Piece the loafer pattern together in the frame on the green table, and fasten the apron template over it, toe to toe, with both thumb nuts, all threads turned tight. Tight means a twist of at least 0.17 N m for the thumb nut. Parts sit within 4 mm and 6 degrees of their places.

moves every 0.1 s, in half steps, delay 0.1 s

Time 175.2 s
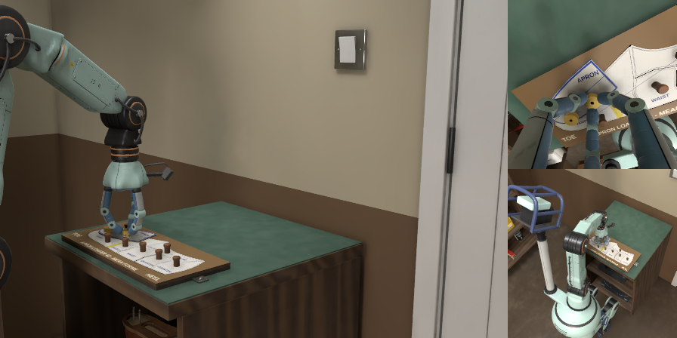C511 R437597569500600500472500404019t500483646i515509646m485508646e396497501

hold
R499498501t500505498i495498498m505495497
R499496501500492500500t500499500i499500500m501500500
R501494501500450500500t500498500i502501500m498501500
R501492501500406500500t500496500i503502500m496502500
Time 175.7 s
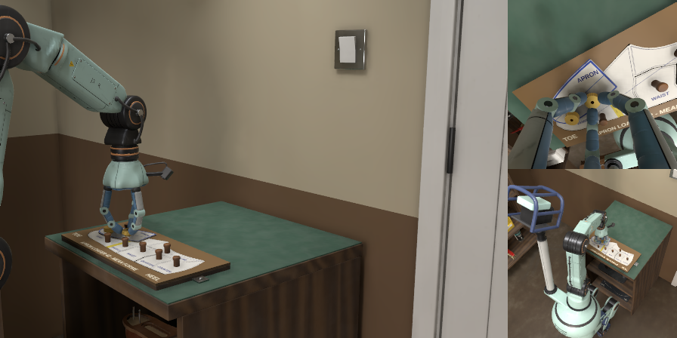C511 R437597569500600500478500402021t500482646i516509647m484509647e396497501

R500496500500386500500
R500500500500382500500
R500500500500382500500i502501500
R500500500500382500500t500499500m499501500
R500500500500380500500t500499500
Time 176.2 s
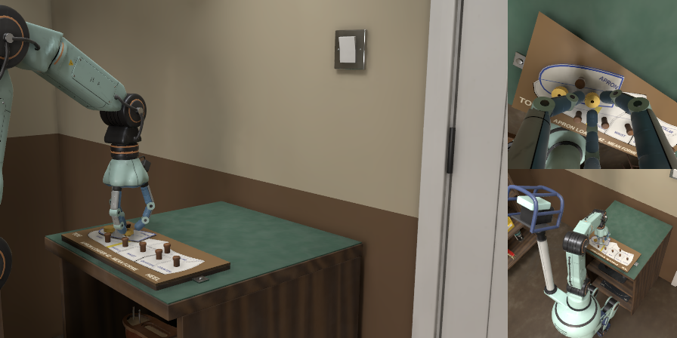C511 R437596569500600500582500443028t500478646i519511646m481511647e396496501

R500500500499380501500
R500500500499380501500
R500500500500384500500
R500500500500382500500
R500500500500382500500
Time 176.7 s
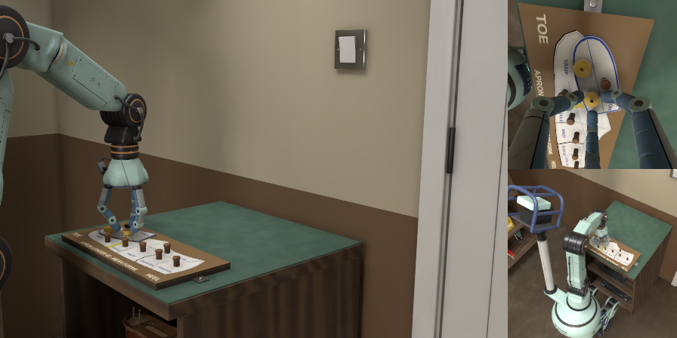C511 R437596569500600500592500539030t500477646i520511646m480511647e396496501

R500500500500382500500
R500500500500380500500i502500501
R500502500500380500500
R500502500499382501500
R500500500500382500500
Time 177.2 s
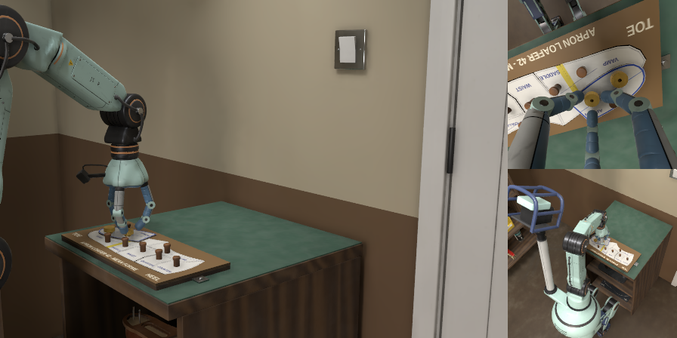C511 R437596569500600500494500600030t500477646i520512647m480511647e396496501

R500500500500380500500
R500500500500382500500
R500500500500382500500
R500500500500380500500
R500500500500380500500
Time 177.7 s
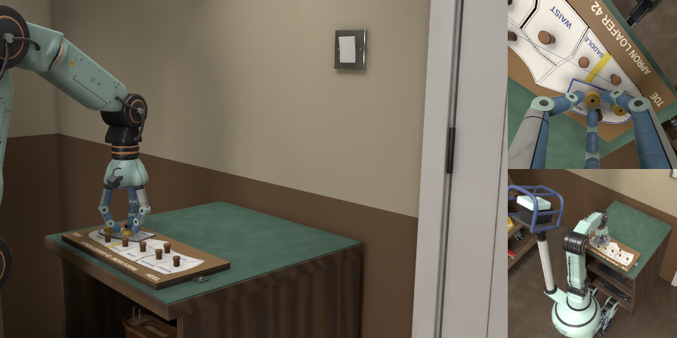C511 R437596569500600500407500537029t500477646i520512647m481510646e396496501

R499500501500384500500
R499502501501382499500m499502501
R500506500501382499500
R500510500500392500500
R500508500500432500500
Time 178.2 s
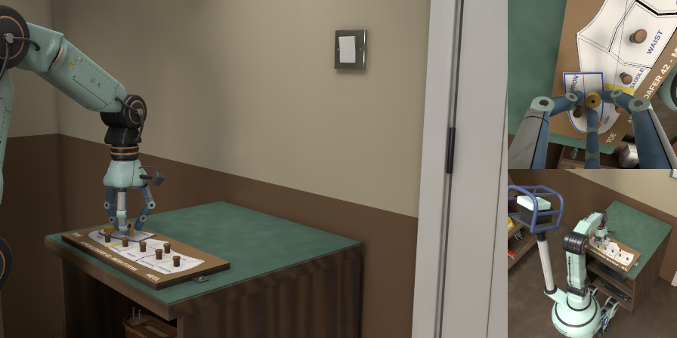C511 R437597569500600500424500435030t500477646i520512647m480512647e396497501

R500502500500476500500
hold
hold
Rt500505500i496497500m505497500
hold
Rt500505500i495497500m505497500
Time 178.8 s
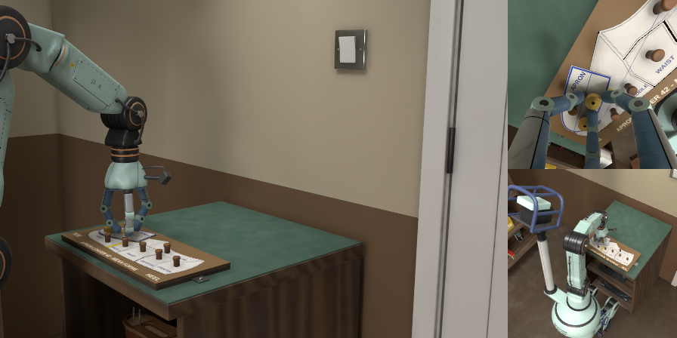C511 R437598569500600500431500427028t500478646i519511647m481511647e396497502

Rt500505500i499500499m505497499
Rt500501499i497498498m503498498
Rt500504497i492496496m507496496
Rt500505497i490494496m508495496
Ri491495496
R500500500500508500500
R500500500500550500500
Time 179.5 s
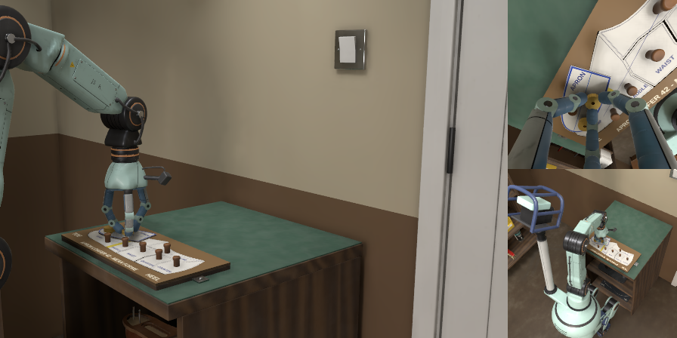C511 R437598569500600500431500427020t500483646i516509646m485508647e396497502

R500500500500594500500
R500500500500614500500t500506498m508495496
R500500500500616500500t500507497i490495495m509495495
R500500500500620500500t500508497i489495495m510494495
R500500500500618500500i488495495
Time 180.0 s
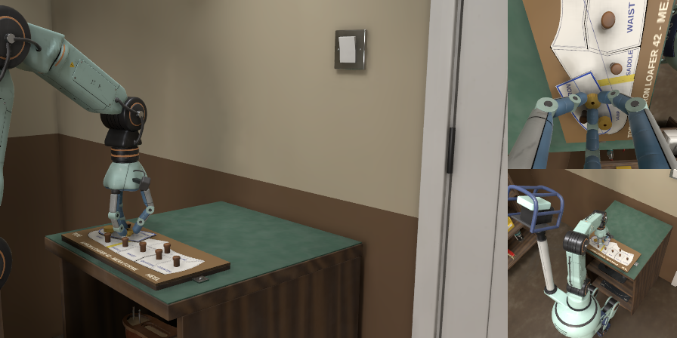C511 R437598569500600500400500500019t500482646i517508646m486509646e396497501

R500500500500620500500i488498496m504490497
R500502500499620501500t500509496i487499495m502488497
R500502500499620501500m505489496
R500502500499620501500
R500502500499618501500i489496495
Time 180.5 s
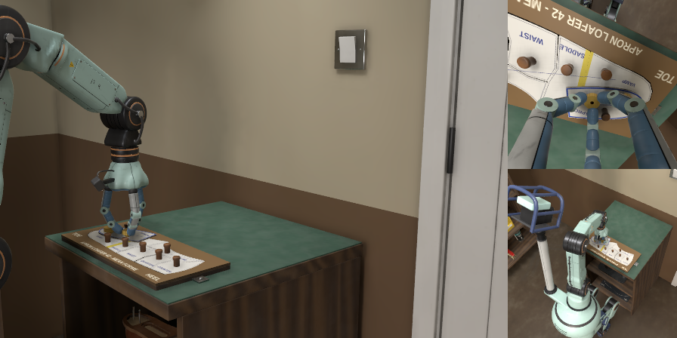C511 R437598569500600500456500590019t500482647i515508646m486509646e396497501

R500500500500618500500
R500500500500618500500
R500502500500620500500
R500502500500618500500i491496496m510492495
R500502500500618500500
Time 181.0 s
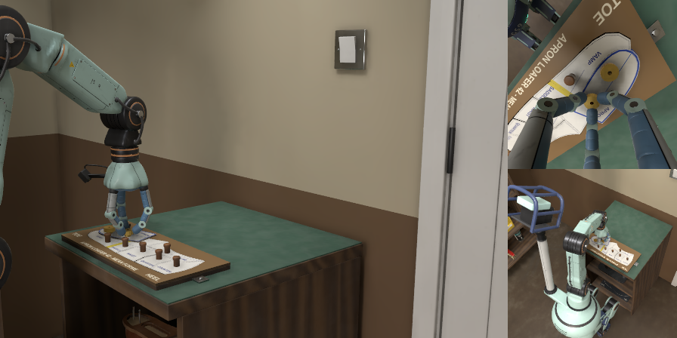C511 R437598569500600500562500578019t500482646i515506646m485509647e396497501

R500504500499618501500i491501497m509490494
R500504500499620501500
R500502500500620500500
R500502500500620500500
R499502501500618500500t500509496i492497496
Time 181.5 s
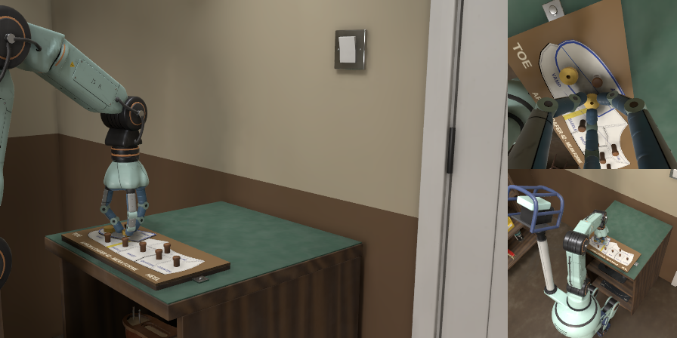C511 R437597569500600500598500478019t500482646i514508646m484508647e396497501

R499502501500620500500
R499502501500620500500
R500502500500618500500
R500502500500616500500
R499502501500610500500
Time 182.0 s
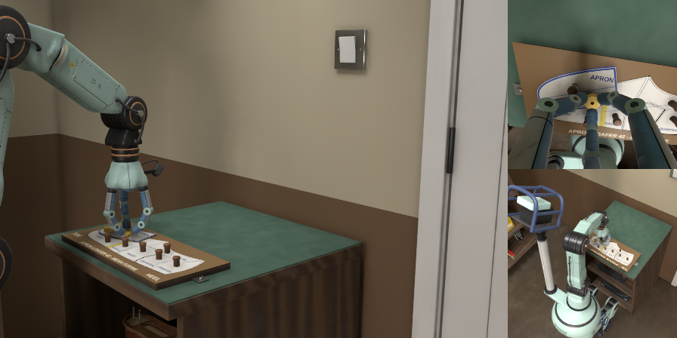C511 R437598569500600500523500403019t500483646i514509646m484508647e396497501

R499502501500568500500
R499502501500524500500
hold
R499502501500500500500
Ri492495497
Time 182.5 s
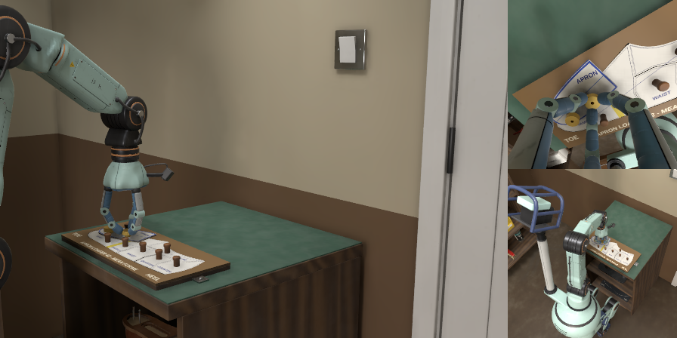C511 R437598569500600500470500405019t500483646i515509646m485508646e396497501

Rt500506497i494497498m508493496
R499500501t500502499i498499499m503498499
R501496501500490500500t500499500i500501500m499500500
R501494501500450500500t500497500i502502500m497501500
R500494500500406500500t500496500i503502500m497501500
R499496499500386500500
R500498500500380500500t500498500m498501500
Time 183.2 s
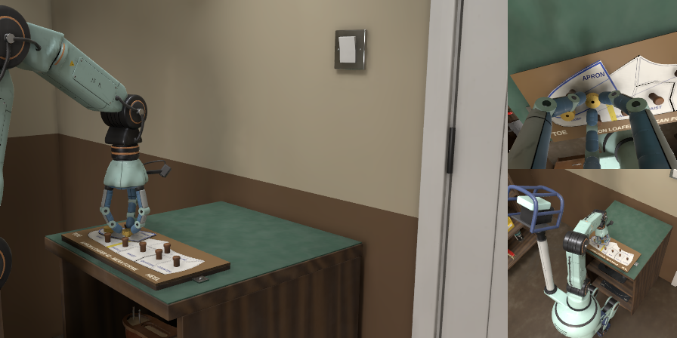C511 R437597569500600500506500400024t500480646i517510646m482510647e396497501

R500500500500382500500
R500502500500380500500m499501500
R500500500501380501500t500499500i501500500
R500500500501384501500
R500500500500384500500
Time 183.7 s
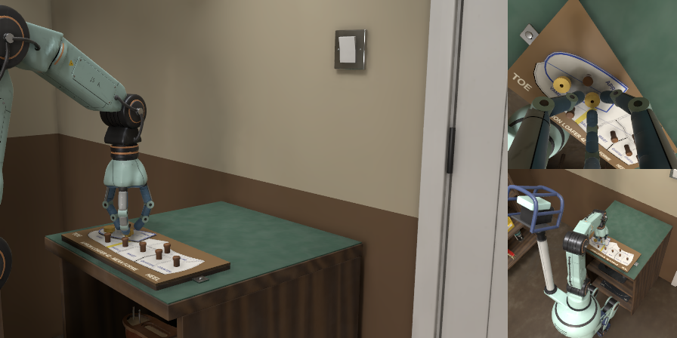C511 R437596569500600500596500474029t500478646i519511646m480511647e396496501

R500500500500384500500
R500500500500382500500
R500500500500382500500
R500500500500382500500
R500502500500382500500i503500501
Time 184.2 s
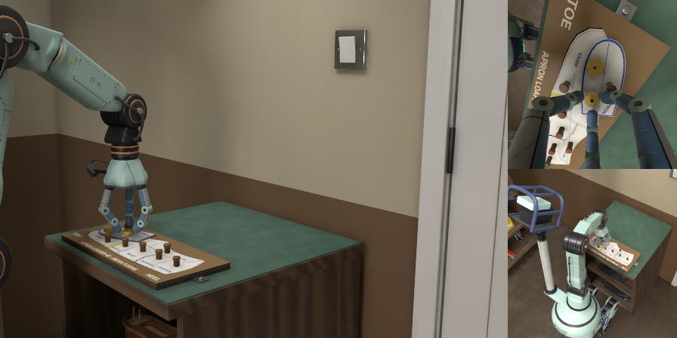C511 R437596569500600500574500567028t500477646i518511646m480511647e396496501

R500502500500382500500
R500500500500382500500
R500500500499382499500i500501500
R500500500499382499500
R500500500500382500500
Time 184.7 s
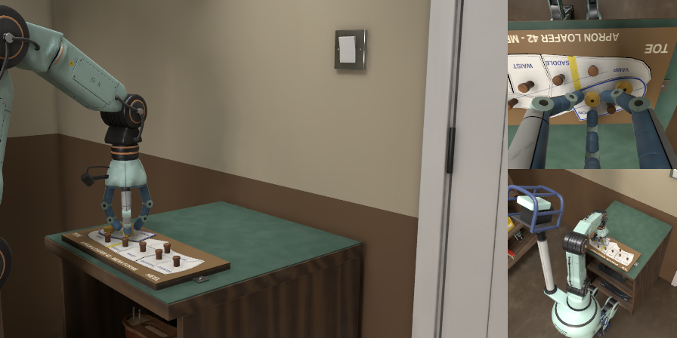C511 R437596569500600500462500592030t500477646i520512647m480511647e396496501

R500500500500380500500
R500500500500382500500
R500500500500382500500
R499500501500382500500i500499500m499503500
R499502501500380500500m498503501
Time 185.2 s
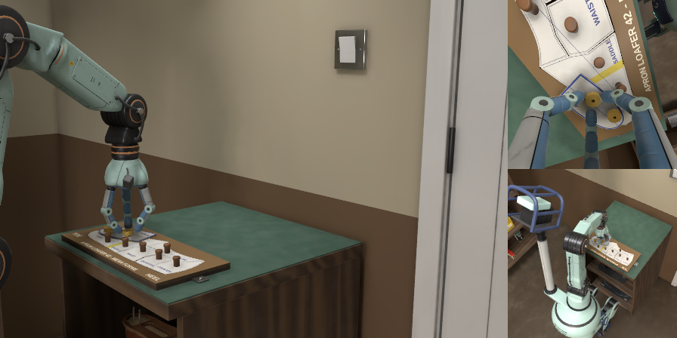C511 R437596569500600500401500517029t500477646i520512647m481509646e396496501

R500506500500382500500m499501500
R500510500500388500500
R500508500500430500500
hold
hold
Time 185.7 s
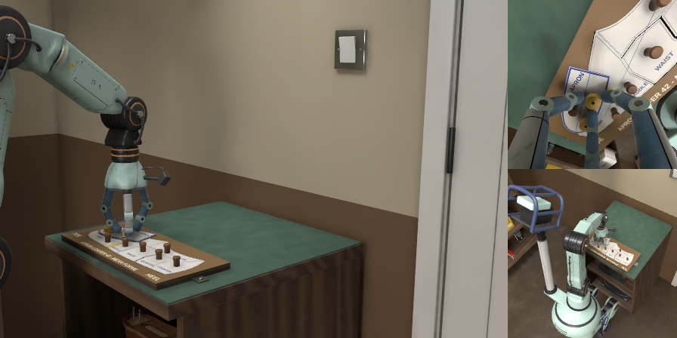C511 R437598569500600500430500428030t500477646i520511647m480512646e396497502

hold
Rt500504500i496498500m504498500
hold
Rt500504500i495498500m504498500
Rt500504500i495498500m504497500
Rt500504501i500500499m504497500
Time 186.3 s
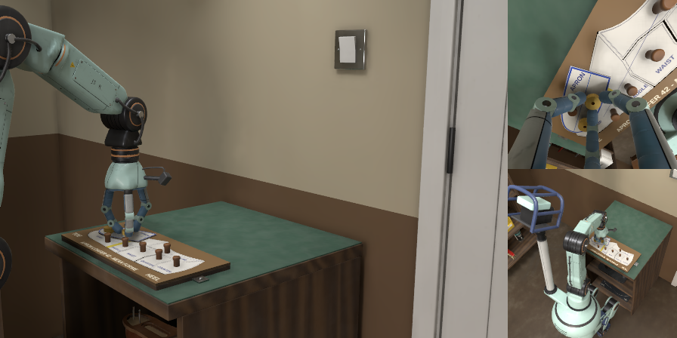C511 R437598569500600500431500428023t500481646i517510647m483510647e396497502

R500500500t500501499i496498498m503499498
Rt500504497i492495496m507497496
Rt500505497i490494496m508496496
R500500500500526500500i491495496
R500500500500574500500i492495496
R500500500500606500500t500505498i491496496
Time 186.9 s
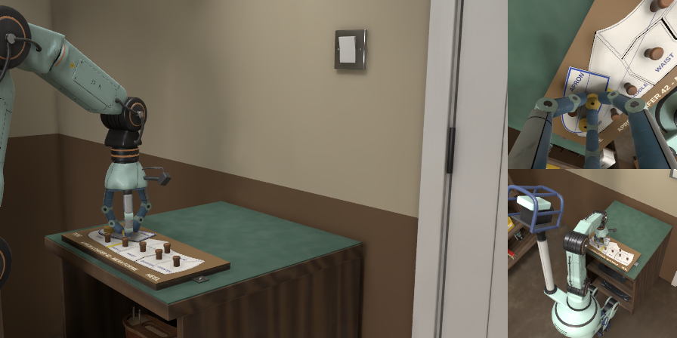C511 R437598569500600500426500433020t500482646i516509647m485509646e396497502

R500500500500616500500m507495496
R500500500500618500500t500506497i490496495
R500500500500620500500t500507497i488495495m509494495
R500500500500620500500m507491496
R501502501500620500500t500508496i487499495m502487497
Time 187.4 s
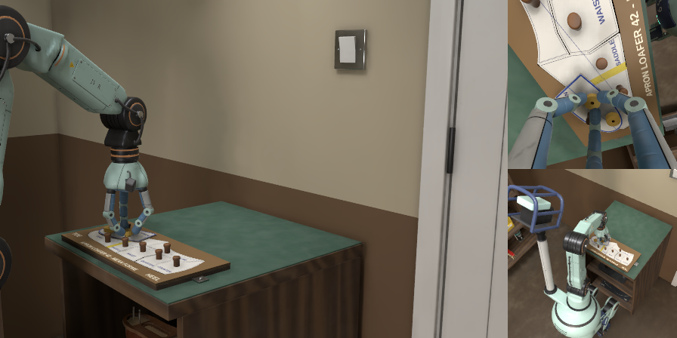C511 R437598569500600500405500533019t500482646i517506646m490513645e396497501

R500504500497620500500m501488497
R500502500499620501500m504490496
R501502501500620500500
R501502501500620500500i490496495m508492496
R500502500499618501500
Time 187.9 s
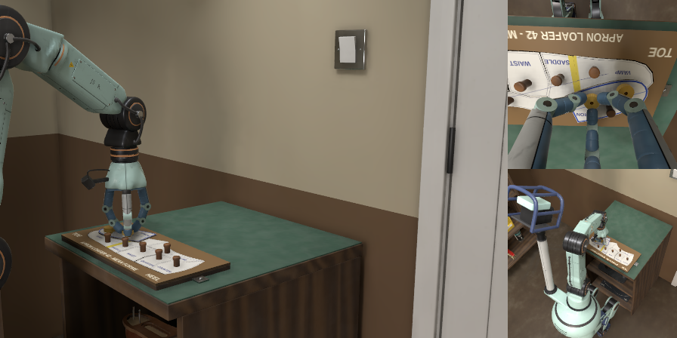C511 R436598569500600500489500599019t500482646i515508646m485508646e396497501

R501502499499618501500
R501502499500616500500
R500502500500618500500
R500504500500620500500i489502496m507490495
R500504500500618500500t500504498i495503499m503492497
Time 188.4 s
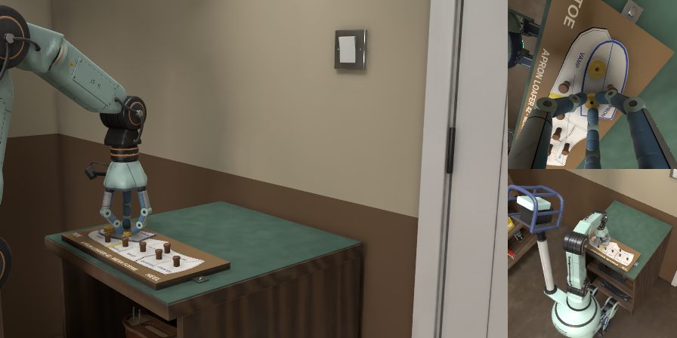C511 R437597569500600500590500543017t500483645i514506645m485509646e396497501

R500504500500618500500
R500504500500620500500
R499504499500620500500
R499504499500618500500t500504499i497499499m507494497
R499504499500618500500
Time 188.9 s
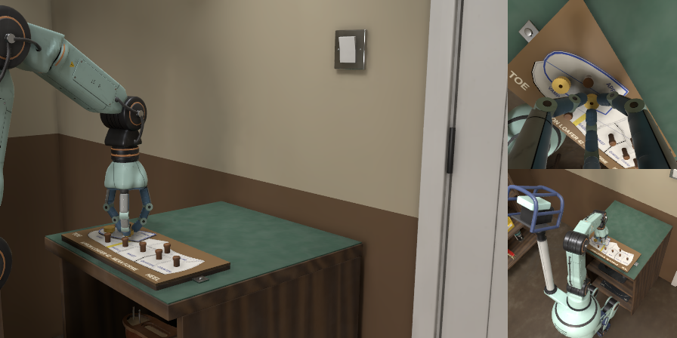C511 R437598569500600500585500447019t500483645i513509645m483508646e396497501

R499504499500618500500t500505498i495498498m507494496
R499504501500620500500t500506498i494498498m508493496
R499504501500618500500t500507497i492498497m508492495
R499504501500590500500
R499504501500544500500
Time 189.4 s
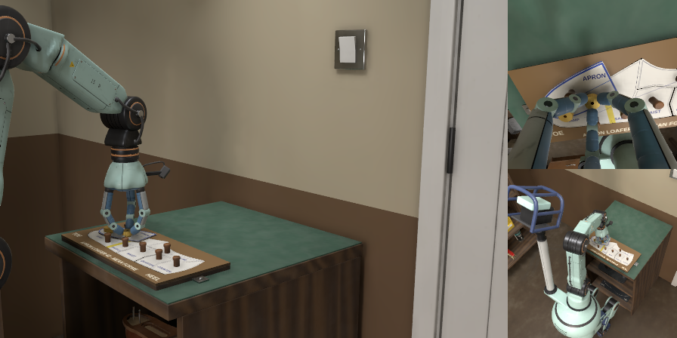C511 R437598569500600500489500401018t500483645i514508646m484509646e396497501

R499504501500512500500t500504499i495499499m506493497
hold
hold
R499502501t500502499i497499499m503496499
R499498501500492500500t500500499i500500499m501500500
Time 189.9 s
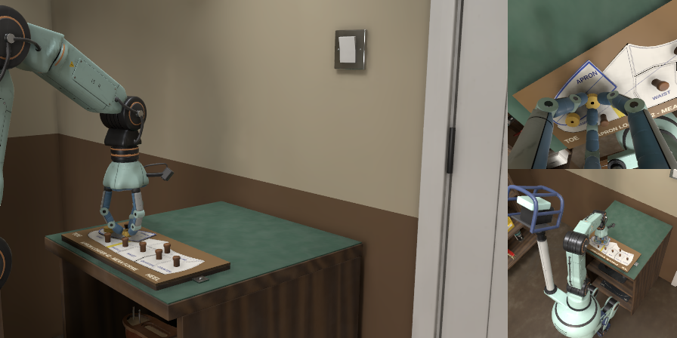C511 R437597569500600500470500405019t500483646i515509646m484509646e396497501

R499496501500452500500t500498500i502501500m498501500
R499496501501410501500t500497500i503502500m497501500
R500496500500392500500t500497500i502501500
R500498500500390500500t500498500i502501500m498501500
R500500500500392500500t500498501i502501500m499501500
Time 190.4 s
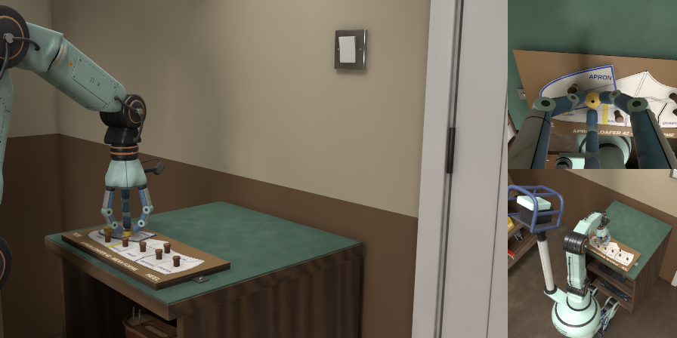C511 R437596569500600500544500410025t500480646i518510646m482510646e396496501

R500500500500390500500t500498501m499501500
R500500500500388500500
R500500500500390500500t500499500m499501500
R500500500500390500500t500499500i501500500
R500500500500390500500
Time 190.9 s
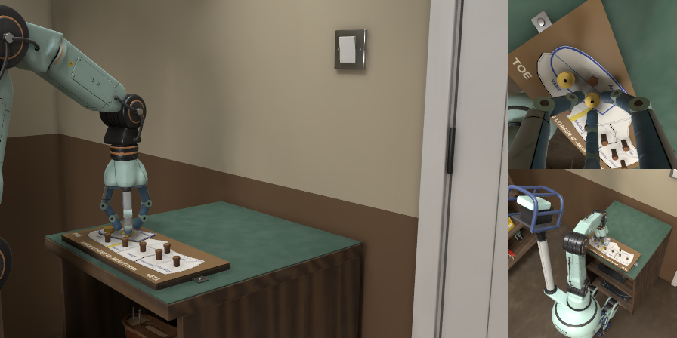C511 R437596569500600500598500481029t500478646i519511646m480511646e396496501

R500500500500388500500
R500500500499388501500
R500500500500392500500
R500502500500390500500
R500502500499388499500
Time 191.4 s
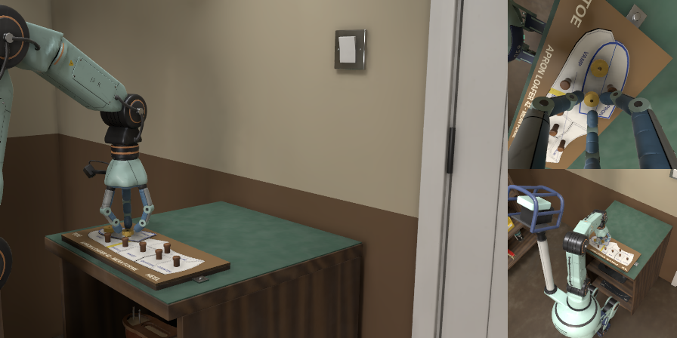C511 R437596569500600501566500575028t500477646i517511645m480512646e396496501

R500502500499388499500i502501501
R500500500500388500500
R500500500500390500500
R500500500500392500500
R500500500500390500500
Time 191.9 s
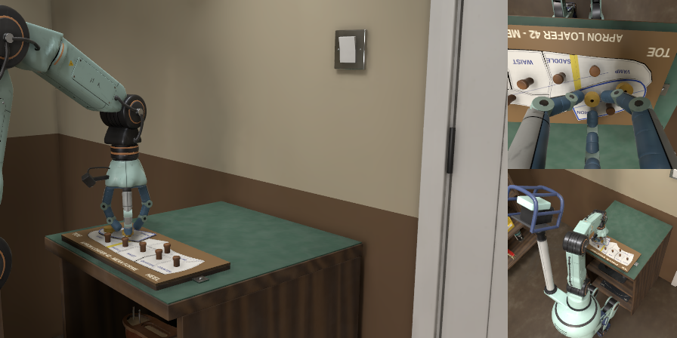C511 R437597569500600500467500594030t500477646i520512647m480512646e396496501

R500500500500390500500
R500500500500388500500
R500500500500390500500
R500500500500392500500
R497500500499392499500
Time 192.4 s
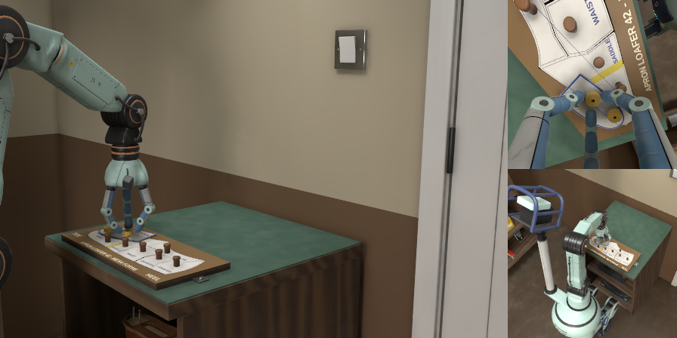C511 R437596569500600500402500519028t500477646i520512647m481509645e396496501

R499502501499390499500m498503501
R500506500500388500500m499501501
R500510500500396500500
R500508500500436500500
R500502500500478500500
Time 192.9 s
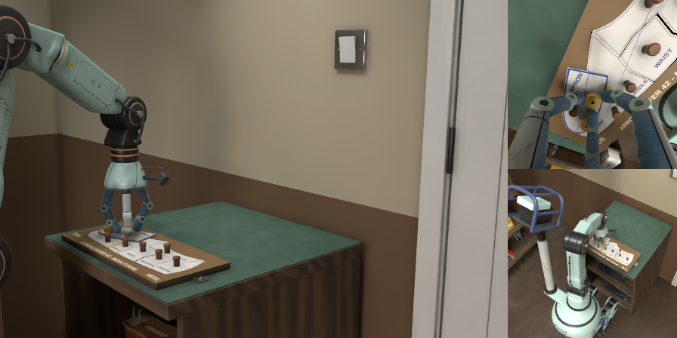C511 R436598569500600499429500429031t500477646i520512647m480512647e396497502

hold
hold
Rt500505500i496498500m505497499
hold
Rt500505500i496497500m505497500
Rt500505500i496497500m504497500
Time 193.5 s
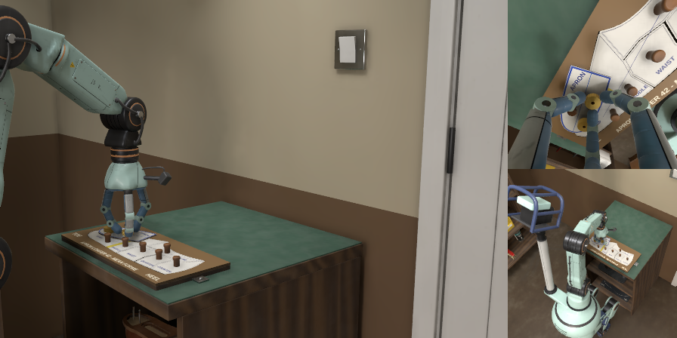C511 R437598569500600500432500427024t500481646i518510647m483510646e396497502

Rt500501500i499499500m500499500
Rt500503498i495497497m504497497
Rt500507496i491495495m508495495
Rt500509495i488493493m511494494
R500500500500508500500t500509496i489494494
R500500500500548500500m510495495
R500500500500590500500t500508497i490494495
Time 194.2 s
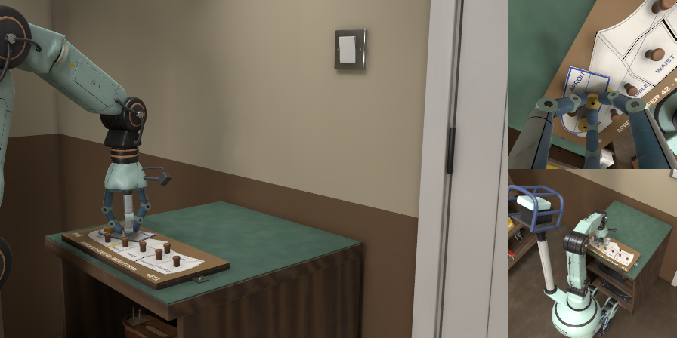C511 R437598569500600500422500438019t500483646i516509646m485509646e396497502

R500500500500608500500
R500498500500610500500
R500498500500610500500
R500500500500612500500
R500500500500614500500i488497495m505490496
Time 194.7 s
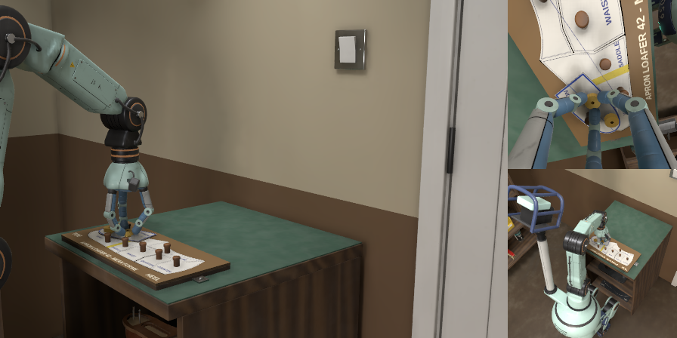C511 R437598569500600500407500536018t500482646i517507646m490512644e396497501

R500502500500612500500t500509496m501489498
R500504500500614500500t500506497i492500497m498493500
R500504500499612501500
R500502500499612501500
R500502500500610500500t500507497i493497497m504494498
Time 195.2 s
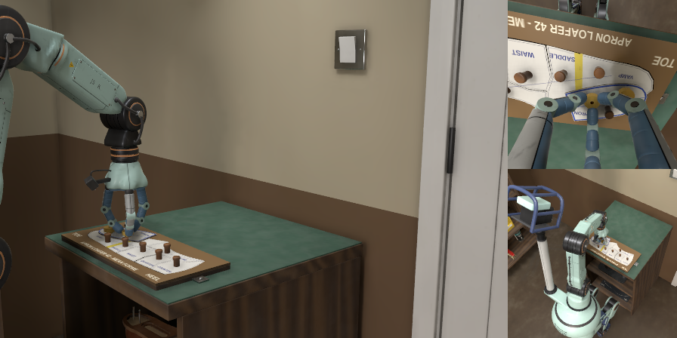C511 R437598569500600500475500597019t500482646i515509646m486508645e396497501

R500502500500612500500
R500504500499612501500t500508496i493496497m505494497
R500504500499612501500
R500502500500610500500
R500504500500612500500t500506497i494501498m502493498
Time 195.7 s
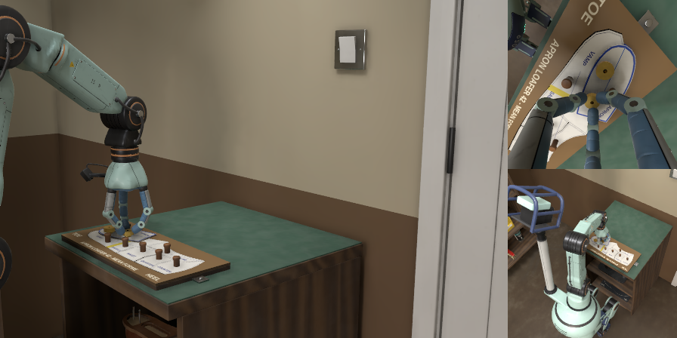C511 R437597569500600500578500562016t500483645i515505645m487509645e396497501

R500506500500614500500t500505499i495503499m501493499
R500506500500612500500
R500506500500604500500
R500508500499564501500
R500508500499526501500t500502499i496498499m504497499
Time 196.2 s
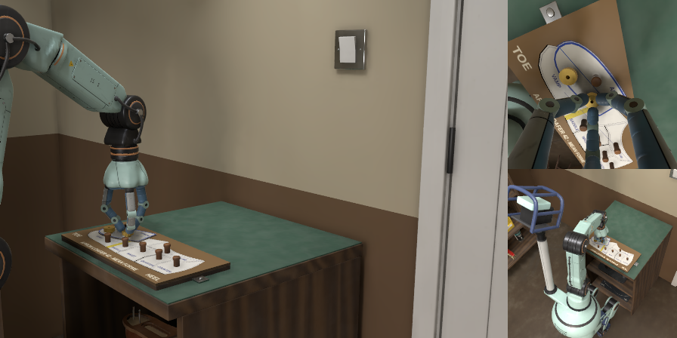C511 R437597569500600500598500479014t500486645i513507645m487509645e396496501

Rt500503499i495498498m505496498
Rt500504498i494497497m506495497
R499510501500498500500m506495497
Rt500500499i497499499m503497499
Rt500494501i503503501m497500500
R497508500t500490502i507505502m493503501
Rt500489503i508506503m493503502
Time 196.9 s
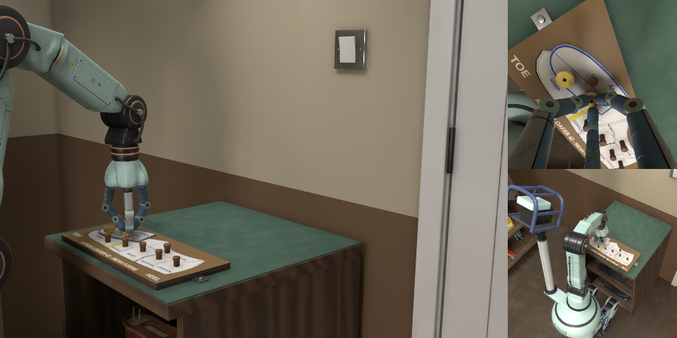C511 R437597569500600500597500474012t500487644i512506644m487509645e396497501

Rt500490503i508506503m492503503
R500502500500492500500t500497501i504503501
R501506499500450500500t500501500i501501500m499500500
R501510499500414500500
R500506500500436500500t500501500i499499500
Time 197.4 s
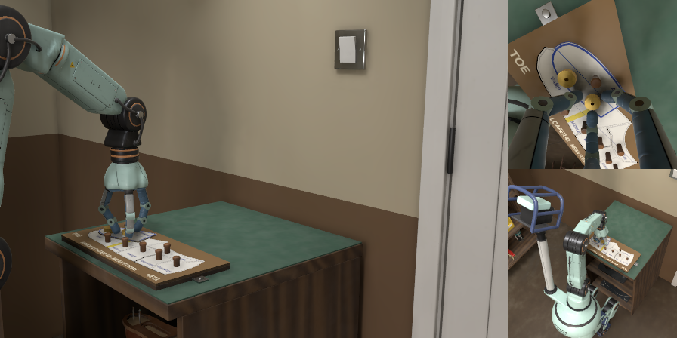C511 R437598569500600500599500490033t500476647i521512647m479512647e396497502

R500502500500478500500m501500500
hold
hold
Rt500505500i496497500m505498500
hold
Rt500505500i495497500m505497500
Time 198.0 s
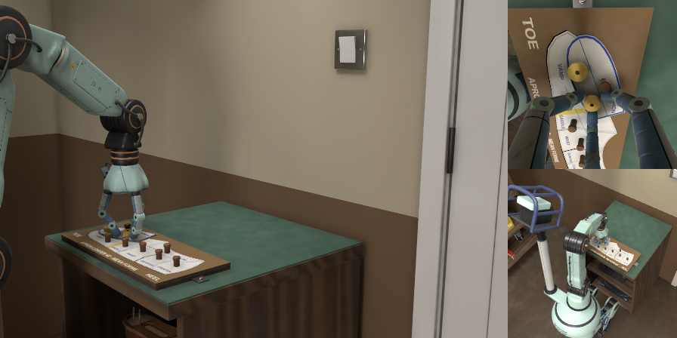C511 R437599569500600500598500518029t500478647i519511647m481511647e397497502

Rt500501500i495497500m505497500
Rt500502499i498499499m502498499
Rt500512494i487493492m514492492
Rt500521489i476486483m525486483
Rt500527484i469482476m531482475
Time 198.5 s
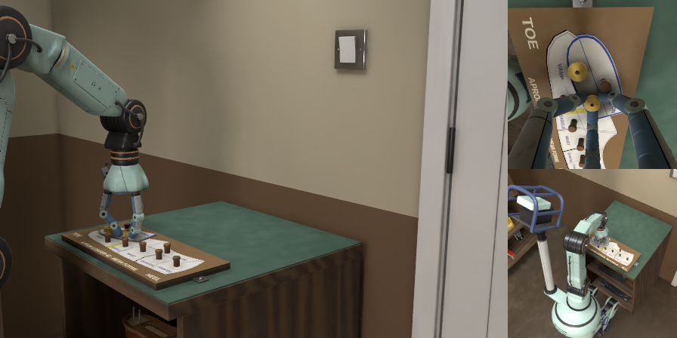C511 R437599569500600500598500518019t500483646i515509646m485509646e397497502

Rt500525485i471482477m530482476
R500500500500502500500i471482478
R500498500500506500500i472482478m531484477
R500498500500508500500
R500498500500510500500
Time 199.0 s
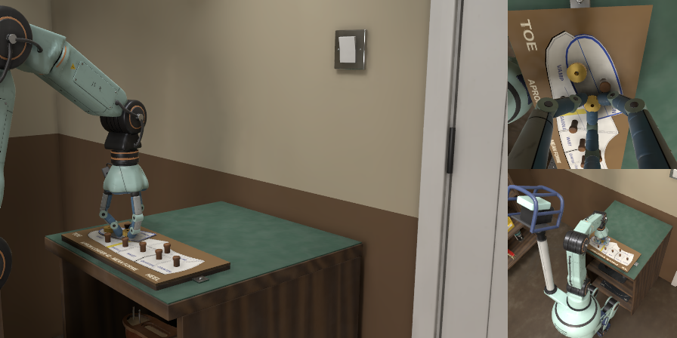C511 R437599569500600499599500515017t500483646i514509645m485508646e397497502

R500498500500512500500
R500498500500512500500
R500498500500514500500
R500498500500514500500
R500498500500514500500t500524486i470484478m528481478
